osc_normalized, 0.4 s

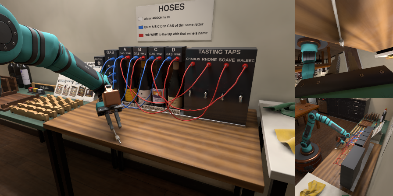R 684 29 62, -47 -61 -64, 79 -62 1, 25. Camera 99 -403 427, 86 41 -32, 42 -91 -3

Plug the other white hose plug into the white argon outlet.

[0.002, -0.007, -0.033, -0.005, -0.002, -0.053, 0.55]
